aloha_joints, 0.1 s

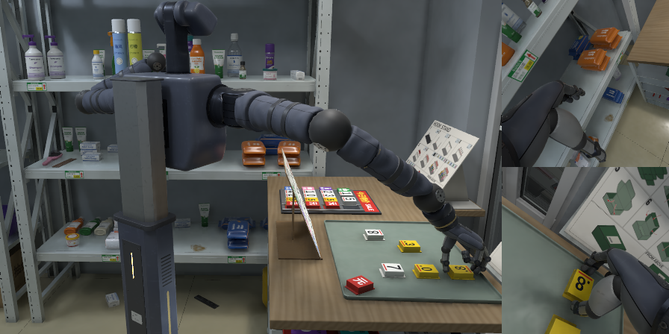R joints 92 110 -128 73 74 -22 40, 224 -804 27, 0 0 -100, 54 -84 0, 56, tips 15 11 125, 24 82 125, 6 83 126, -10 40 66, -21 39 60. L joints 25 81 8 139 81 -94 47, 384 325 329, 0 0 -100, -100 0 0, 96, tips 15 12 123, 21 -106 124, 4 -106 125, -12 -107 122, -28 -104 102. Torso joints 730. Base. Camera -928 -967 571, 79 56 -26, 58 -81 0
[0.432, 1.409, 0.141, 2.419, 1.410, -1.640, 0.815, 1.00, 0.015, 0.012, 0.123, 0.021, -0.106, 0.124, 0.004, -0.106, 0.125, -0.012, -0.107, 0.122, -0.028, -0.104, 0.102, 1.606, 1.919, -2.239, 1.266, 1.283, -0.377, 0.699, 0.59, 0.015, 0.011, 0.125, 0.024, 0.082, 0.125, 0.006, 0.083, 0.126, -0.010, 0.040, 0.066, -0.021, 0.039, 0.060, 0.730, 0.000, 0.000, 0.000]

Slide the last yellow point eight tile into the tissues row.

[0.433, 1.409, 0.140, 2.419, 1.411, -1.639, 0.815, 1.00, 0.015, 0.012, 0.123, 0.021, -0.106, 0.124, 0.004, -0.106, 0.125, -0.012, -0.107, 0.122, -0.028, -0.104, 0.102, 1.607, 1.918, -2.239, 1.266, 1.284, -0.377, 0.698, 0.49, 0.015, 0.019, 0.125, 0.024, 0.074, 0.125, 0.006, 0.074, 0.126, -0.010, 0.040, 0.065, -0.021, 0.039, 0.059, 0.730, 0.000, 0.000, 0.000]
